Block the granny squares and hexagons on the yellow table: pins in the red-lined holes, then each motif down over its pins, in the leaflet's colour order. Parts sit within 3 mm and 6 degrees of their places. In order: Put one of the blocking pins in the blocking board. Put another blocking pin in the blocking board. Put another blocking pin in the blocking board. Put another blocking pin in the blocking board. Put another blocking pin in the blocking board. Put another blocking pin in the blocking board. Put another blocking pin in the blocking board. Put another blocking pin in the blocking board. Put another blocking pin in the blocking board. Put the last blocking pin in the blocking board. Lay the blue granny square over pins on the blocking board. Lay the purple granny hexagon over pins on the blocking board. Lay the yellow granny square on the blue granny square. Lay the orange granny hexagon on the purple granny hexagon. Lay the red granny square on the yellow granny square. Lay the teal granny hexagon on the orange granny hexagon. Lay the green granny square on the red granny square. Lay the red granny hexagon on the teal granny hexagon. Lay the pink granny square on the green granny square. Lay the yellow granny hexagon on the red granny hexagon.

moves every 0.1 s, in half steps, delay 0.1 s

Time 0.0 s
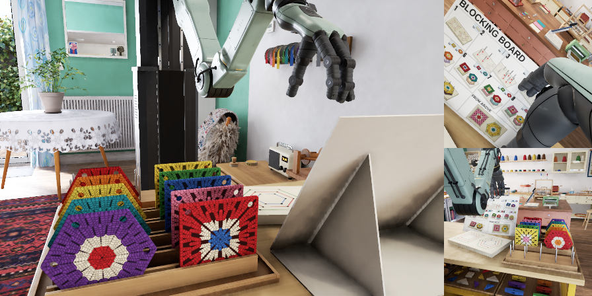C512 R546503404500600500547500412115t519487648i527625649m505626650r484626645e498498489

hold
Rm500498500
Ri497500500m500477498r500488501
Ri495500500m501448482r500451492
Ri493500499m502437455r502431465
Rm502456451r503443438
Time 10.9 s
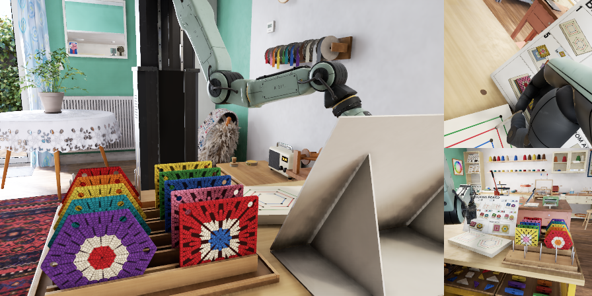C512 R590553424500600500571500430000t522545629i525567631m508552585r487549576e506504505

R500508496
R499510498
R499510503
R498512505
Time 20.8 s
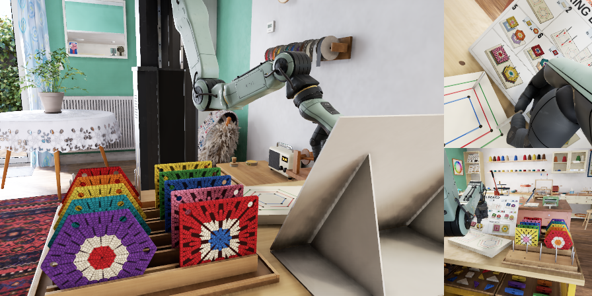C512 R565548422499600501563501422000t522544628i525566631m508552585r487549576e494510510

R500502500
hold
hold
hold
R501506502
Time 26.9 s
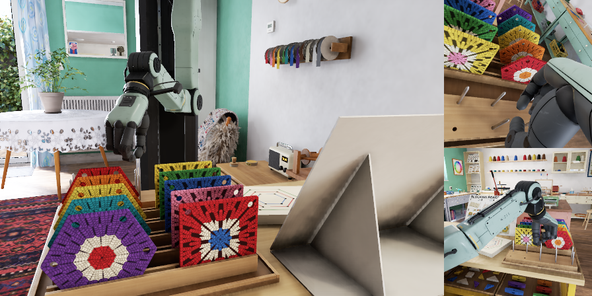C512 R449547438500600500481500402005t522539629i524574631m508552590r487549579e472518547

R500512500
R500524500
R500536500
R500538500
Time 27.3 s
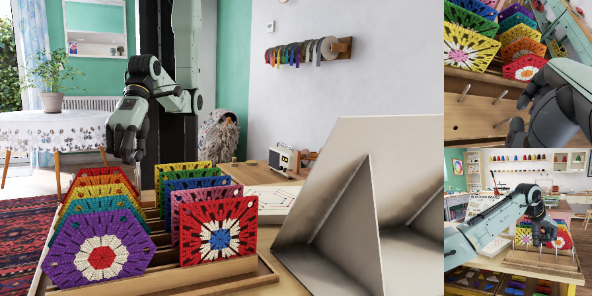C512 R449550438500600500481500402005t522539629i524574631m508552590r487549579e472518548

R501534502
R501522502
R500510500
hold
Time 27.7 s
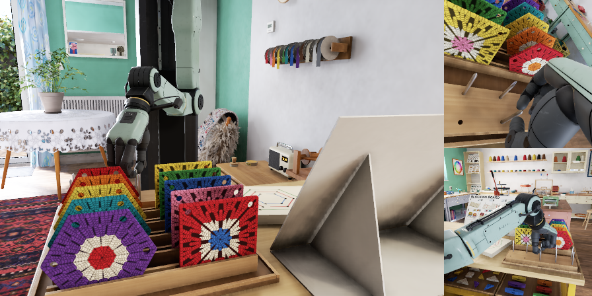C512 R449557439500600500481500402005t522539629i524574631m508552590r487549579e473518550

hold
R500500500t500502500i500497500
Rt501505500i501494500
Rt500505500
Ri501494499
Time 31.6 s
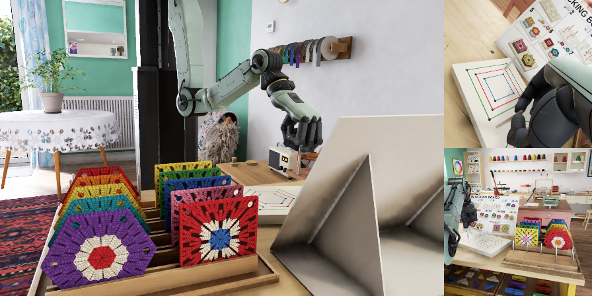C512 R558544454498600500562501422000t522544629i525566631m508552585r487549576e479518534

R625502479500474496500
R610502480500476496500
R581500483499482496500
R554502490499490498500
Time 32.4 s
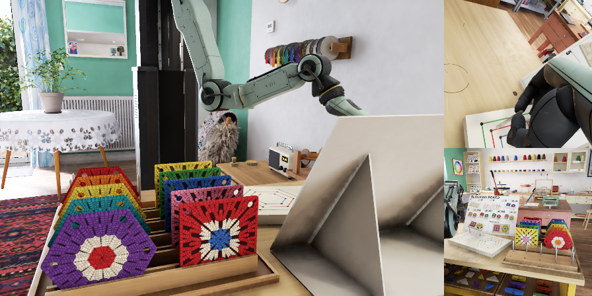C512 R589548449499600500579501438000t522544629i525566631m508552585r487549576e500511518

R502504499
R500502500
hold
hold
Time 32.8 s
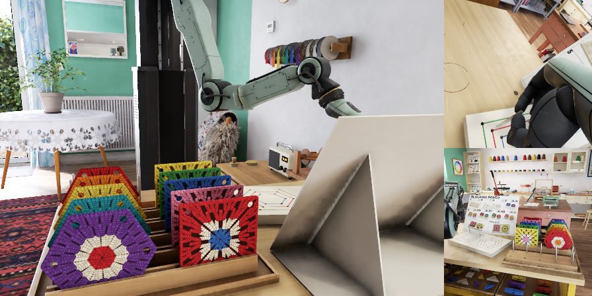C512 R589549448499600500579500438000t522544629i525566631m508552585r487549576e499511518

R498504501
R499510503
R498514505
R498514505
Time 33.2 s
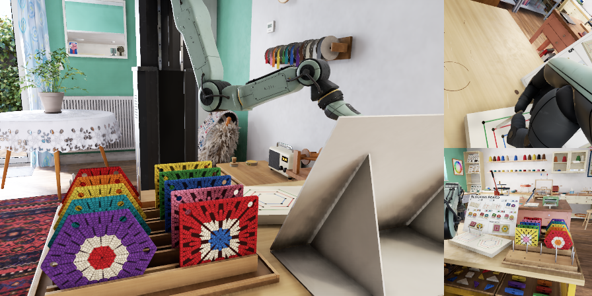C512 R589550449500600500579500438000t522544629i525566631m508552585r487549576e499511518

R498514501
R500512496
R502508495
R502506495
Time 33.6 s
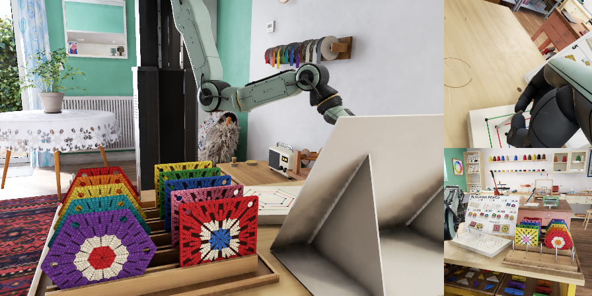C512 R589553449499600500579500438000t522544629i525566631m508552585r487549576e498512519

R501508497
R500510500
R499510503
R495512504
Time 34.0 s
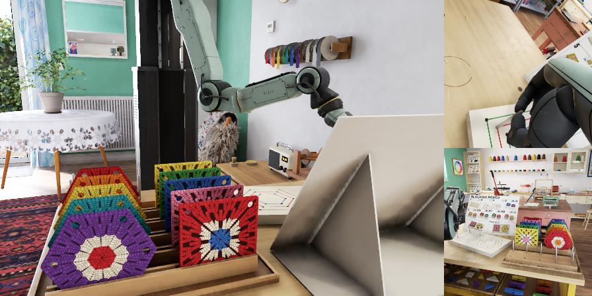C512 R589555448499600500579500438000t522544629i525566631m508552585r487549576e499511519

R496512506
R498508505
R499504503
hold
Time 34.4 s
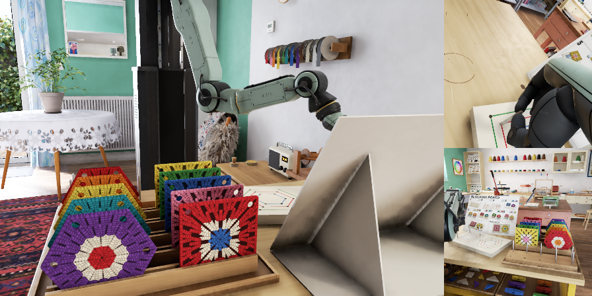C512 R588557449500600500579500438000t522544629i525566631m508552585r487549576e497512520

hold
hold
R498502501t501501500i500499500
Rt501500500i500499500
Rt500499500i500501500
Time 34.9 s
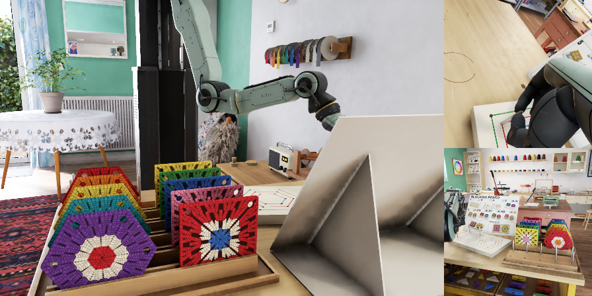C512 R588558449500600500579500438000t522544629i525566631m508552585r487549576e497512520

hold
Rt500499500i500502500
Rt500498500
Rt500495500i499505500
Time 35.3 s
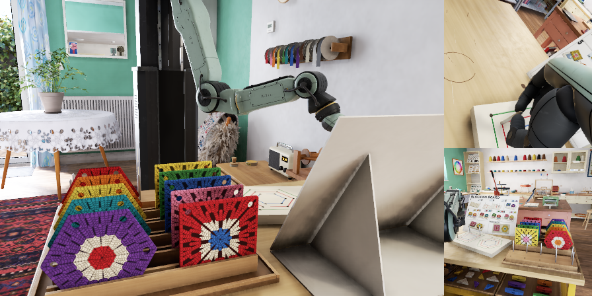C512 R588558449500600500579500438000t522543629i525568631m508552585r487549576e497512520

Rt500496500i499505500m500500502r500500502
Rt500499500m500500503r500500503
R500494500r500500503
R500482500i500501499m499500503r500500502
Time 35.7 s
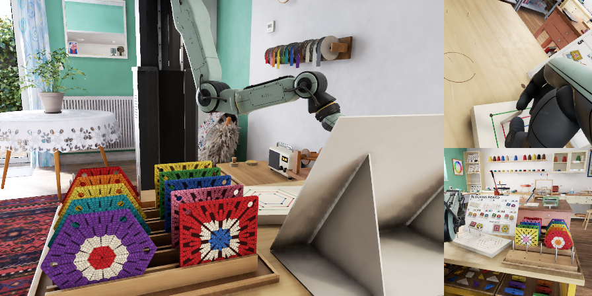C512 R588558449500600500579500438004t522539629i524572631m508552586r487548577e497512520

R496460500500502500500
R488440498
R471442496500506500500
R448460494500512500500
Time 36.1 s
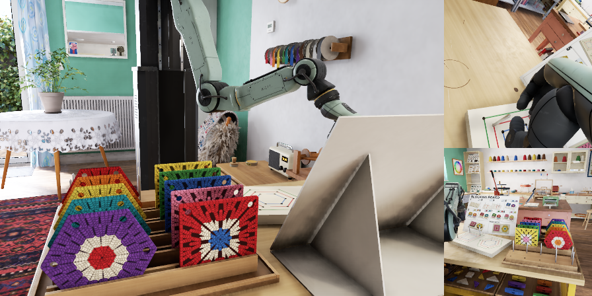C512 R586547449500600499578500437004t522540629i524573630m508552589r487548579e497512520

R424478491502518499500
R403490489503522501500
R388496488501526502500
R379496487501528502500
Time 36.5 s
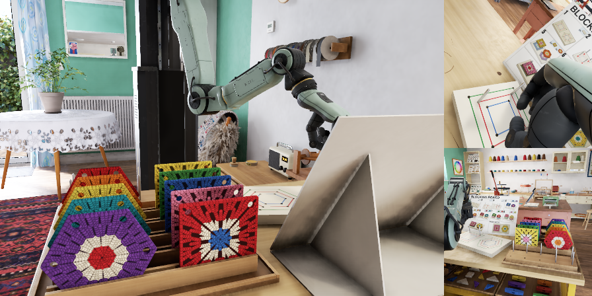C512 R568543447501600500568500426004t522540629i524574630m508552589r487548579e490515524

R375496487501528502500
R375496487501528502500
R375496487501528502500
R374496485499528503500
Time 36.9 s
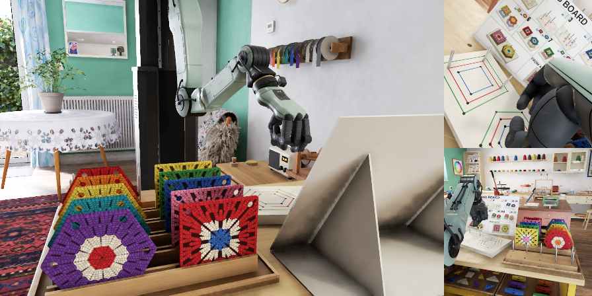C512 R540541444501600500550500414004t522540629i524574630m508552589r487548579e478518533

R374498485499530503500
R375498487501530504500
R375496487501528504500
R374496485499528503500
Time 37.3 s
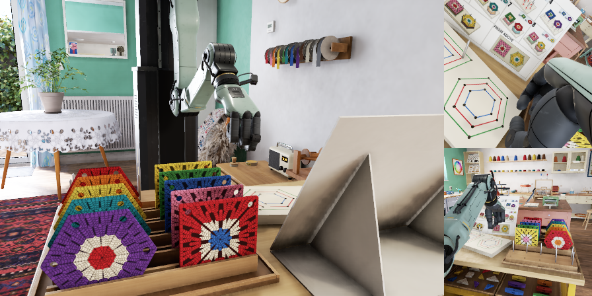C512 R512540441501600500530500405004t522540629i524574630m508552589r487548579e471518541

R372496486499530503500
R373496488501530504500
R375496487501530504500
R374496485499530503500
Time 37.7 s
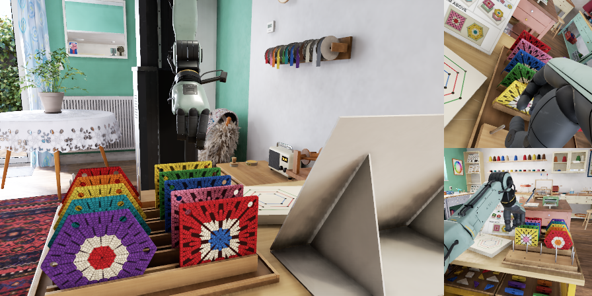C512 R488539439501600500512500401004t522540629i524574630m508552589r487548579e470518546

R374496485499528503500
R375496487501528504500
R376502486501528504500
R381514487501528502500
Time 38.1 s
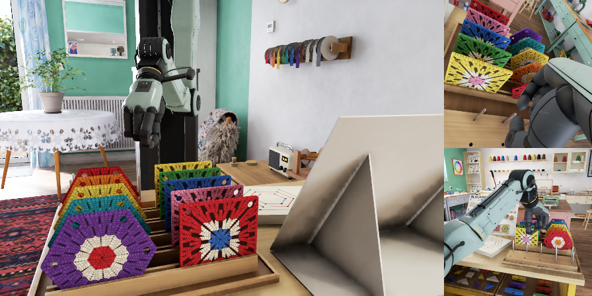C512 R460538436501600500490500401004t522540629i524574630m508552589r487548579e471518543

R397528489499524503500
R417540492500520504500
R442536495500514504500
R466524496499508503500
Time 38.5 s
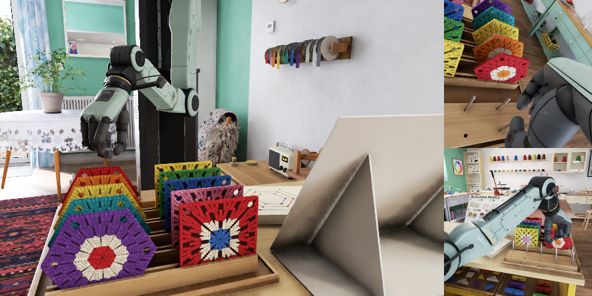C512 R436545433501600500471501404004t522540629i524574630m508552589r487548579e469518538

R482512498
R493504498501502502500
hold
hold
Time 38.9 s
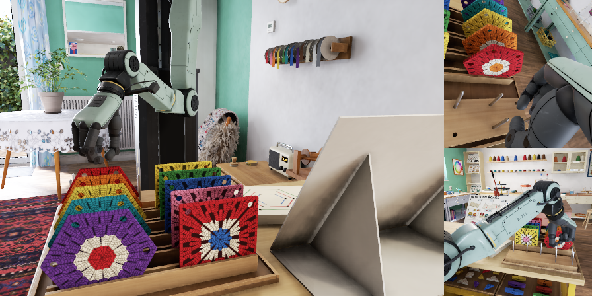C512 R433547433500600500469500405004t522540629i524574630m508552589r487548579e468518538

hold
R500504500
R500510500
R501524502
R503536501498500501500
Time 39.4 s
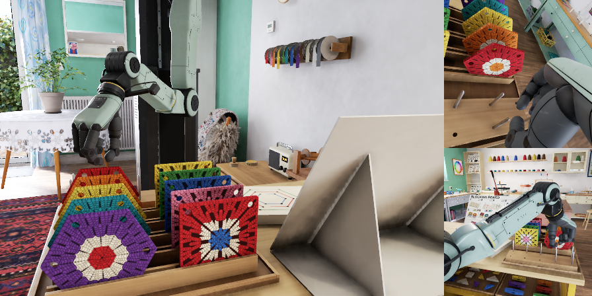C512 R433548433500600500468500405004t522540629i524574630m508552589r487548579e469518538

R502538499
R500532500
R500522500
R500512500
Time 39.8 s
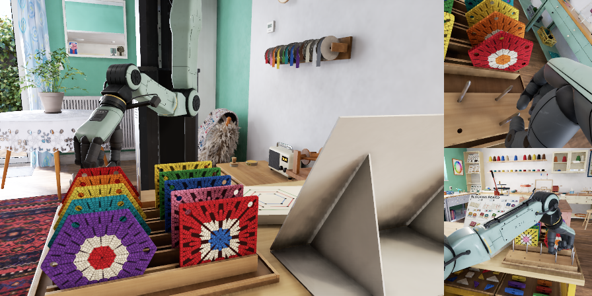C512 R433556433500600500469500405004t522540629i524574630m508552589r487548579e470518541

hold
hold
Rt500502500i500499500
Rt500505499i500495500
hold
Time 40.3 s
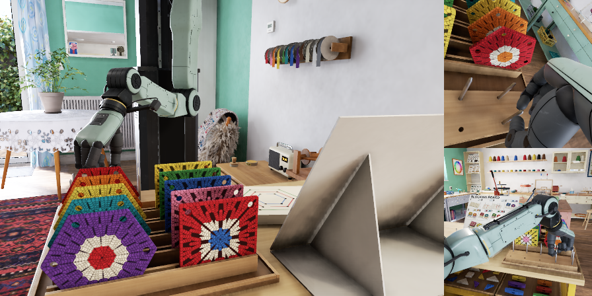C512 R433558433500600500468499405003t522541629i524573630m508552589r487548579e470518541

Rt500504500i501495500
Ri501495500
Rt500502500i501495500
Rt500499499i500499499
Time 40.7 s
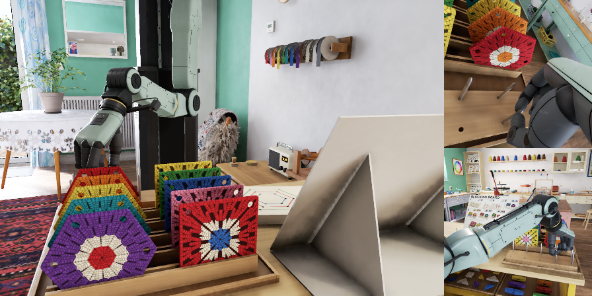C512 R433558433500600500468499405000t522545629i525568631m508552589r487548579e470518541

Rt500500499m500500498r500500498
Rm500500497r500500497
Rt501502500i500499500m500500497
Rm500500498r500500498
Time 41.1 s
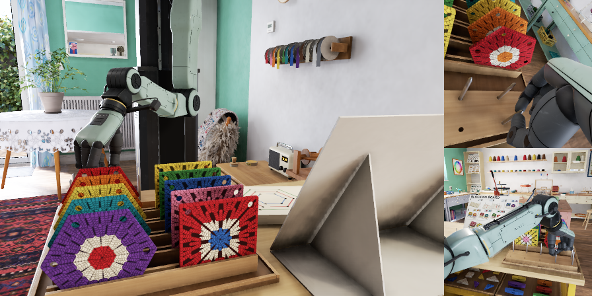C512 R433558433500600500468499405000t522544628i525567630m508552587r487549577e470518541

hold
Rt500502499m500500499
R500498500
R501490502i500498499
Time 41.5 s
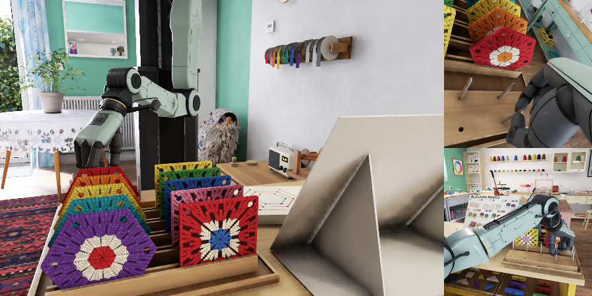C512 R433558433500600500468499405000t522545629i525567631m508552585r487549576e470518541

R500474500
R500448500
R501428502
R509434505500498500500
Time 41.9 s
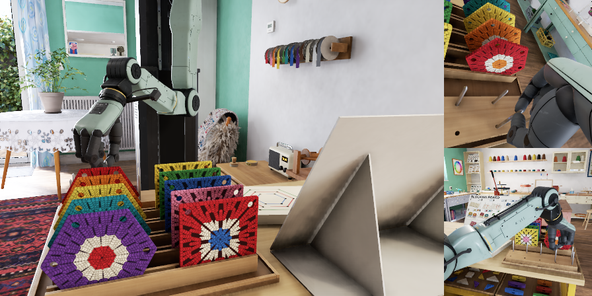C512 R433549433500600499468499405000t522545628i525567631m508552585r487549576e469518540

R520452507502494499500
R541474516502488499500
R561494525500482500500
R584502534500478500500
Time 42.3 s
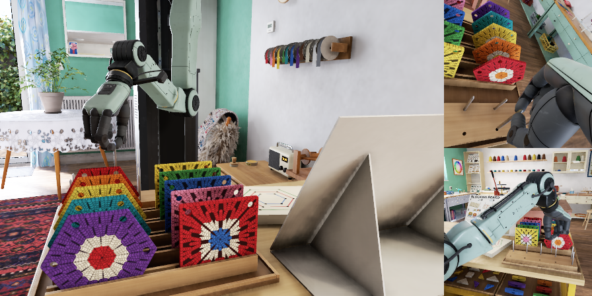C512 R440540436499600499475499403000t522545628i525567631m508552585r487549576e469518539

R597504539502474499500
R606504540502472499500
R610506539501472497500
R612506533501472497500
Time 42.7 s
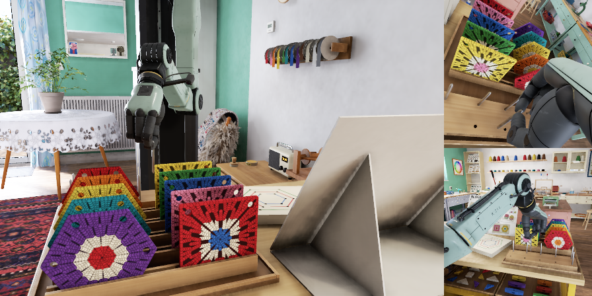C512 R462541444499600500494500400000t522545628i525567631m508552585r487549576e472518551

R615504530499470498500
R615504526501470497500
R618506520501470497500
R619506513501470497500
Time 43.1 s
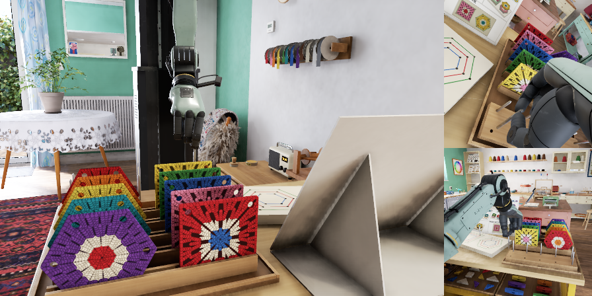C512 R487542451498600500517500401000t522545628i525567631m508552585r487549576e469517559

R622506510500470496500
R624504503500470496500
R626504498501472497500
R628504493501472497500
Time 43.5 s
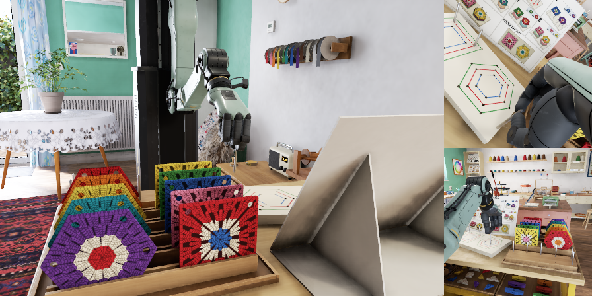C512 R514543453498600499538500408000t522545628i525567631m508552585r487549576e466518553

R629504490500470496500
R630504486500470496500
R626504483501472497500
R616502483501474497500
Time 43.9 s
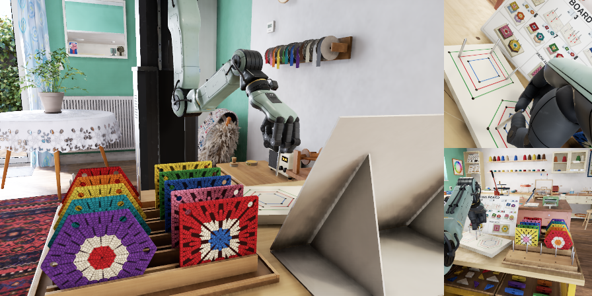C512 R543544450499600500558501418000t522545628i525567631m508552585r487549576e473518539

R599502483501478497500
R572502487500484496500
R546504491499490496500
R522512496
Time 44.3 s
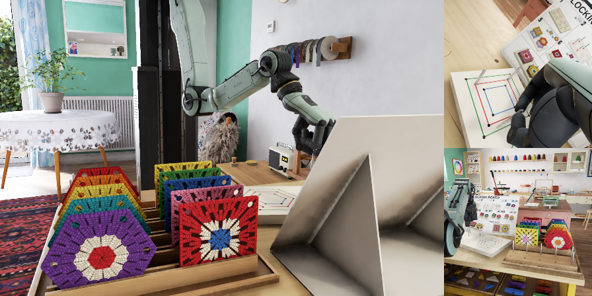C512 R562545447499600500569501428000t522545628i525567631m508552585r487549576e484516527

R508518499
R502516499
R499508498
hold
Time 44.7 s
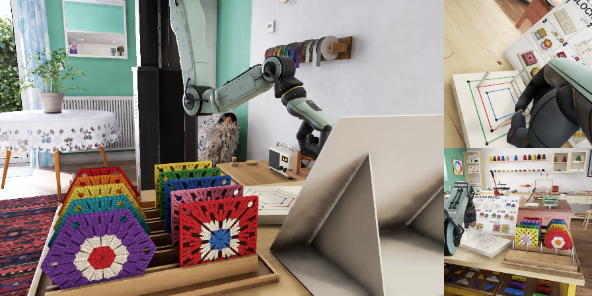C512 R564548447500600500570500429000t522545628i525567631m508552585r487549576e485516527

R500500500
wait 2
R499506503
R500512504
R500514506
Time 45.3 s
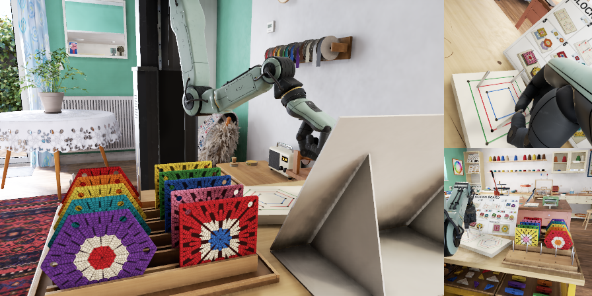C512 R564549447500600500570500429000t522545628i525567631m508552585r487549576e485516527

R502514506
R503514501
R500512496
R500508494
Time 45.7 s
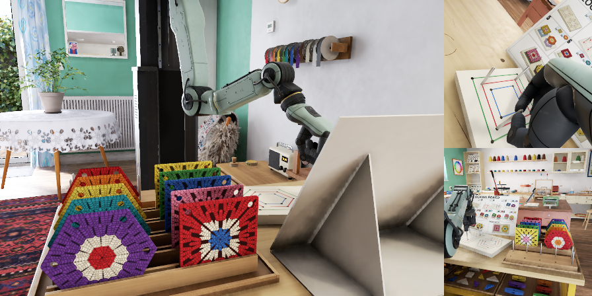C512 R564552448500600500570500429000t522545628i525567631m508552585r487549576e484516528

R500508496
R501508497
R500508500
R498510501
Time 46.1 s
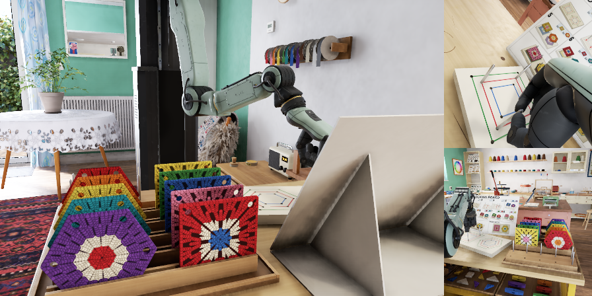C512 R564554447500600500570500429000t522545628i525567631m508552585r487549576e484516528

R495512504
R493512505
R495510504
R497506503
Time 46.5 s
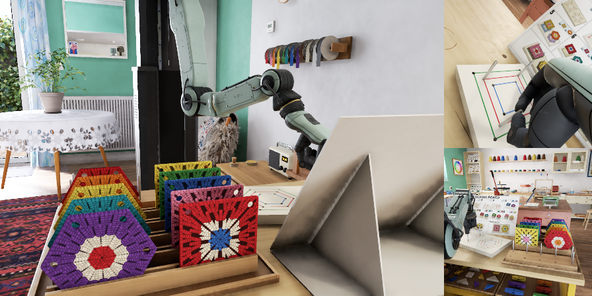C512 R564556447500600500570500429000t522545628i525567631m508552585r487549576e483517529

hold
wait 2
R500500500t500501500i500499500
Rt500499500i500499500
Ri500501500
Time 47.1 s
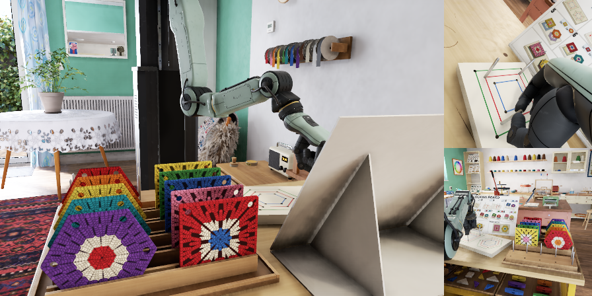C512 R563558448500600500570500429000t522545628i525567631m508552585r487549576e483517530

hold
Rt500499500i500502500
Ri500502500
R500500500t500496500i499504500
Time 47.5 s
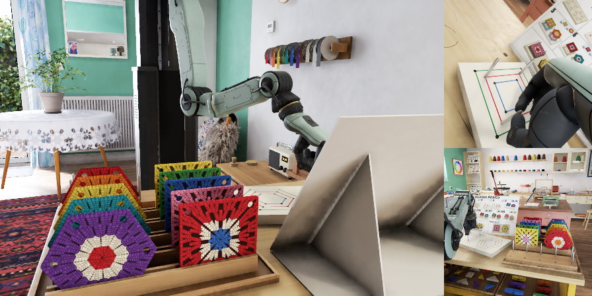C512 R563558448500600500570500429000t522544629i525568631m508552585r487549576e483517530

Ri499504500m500500502r500500502
Rm500500503r500500503
Rr500500503
R500492500m500500502r500500502
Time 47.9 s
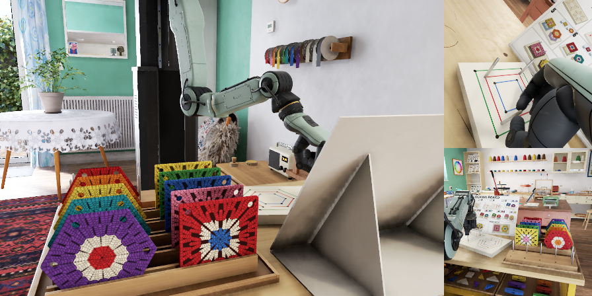C512 R563558448500600500570500429003t522540629i524572631m508552586r487548577e483517530

R500482500m500500502
R494472500
R484464502500502500500
R461470505500508500500
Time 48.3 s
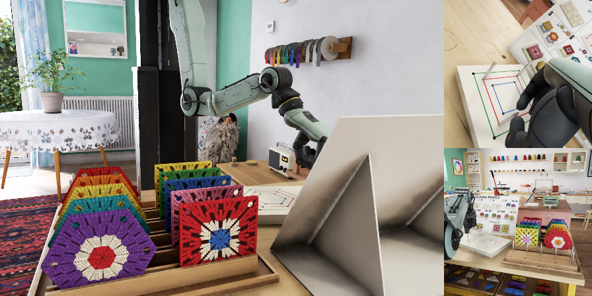C512 R563554448500600500570500429004t522540629i524573631m508552589r487548579e483517529

R436484506501514502500
R409494508503520501500
R388496510500524500500
R373496511500528500500
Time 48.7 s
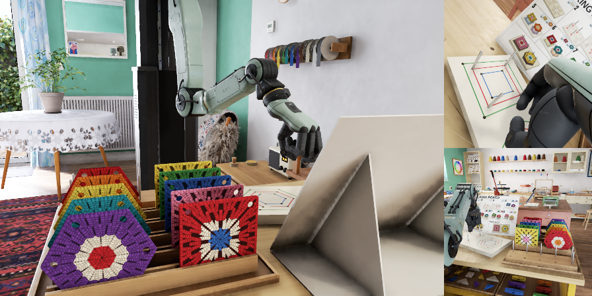C512 R549549449500600500562500422004t522540629i524573631m508552589r487548579e477518535

R364496508501530502500
R362496505501530502500
R365496501501530502500
R368496498501532504500
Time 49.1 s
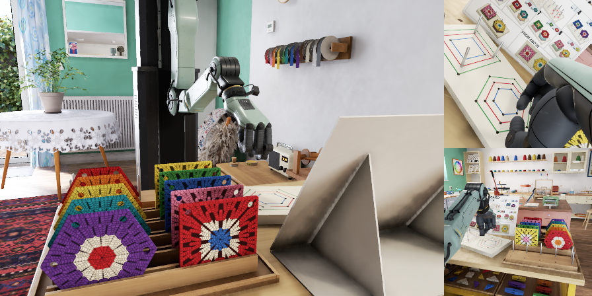C512 R520548451502600500544499410004t522540629i524573631m508552589r487548579e467518550

R371496495500530504500
R375496489500530504500
R378496484501530504500
R376496480501530502500
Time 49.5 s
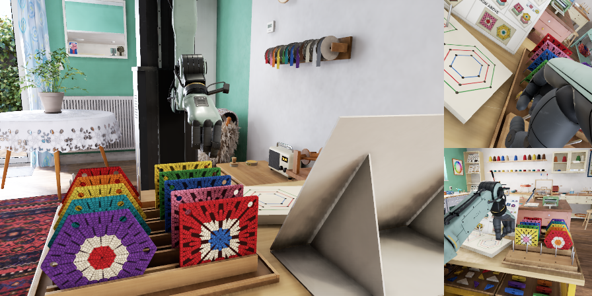C512 R491547450501600500522500402004t522540629i524573631m508552589r487548579e468517559

R375494476500530504500
R374494470500530504500
R376494463501532504500
R377496460501532504500
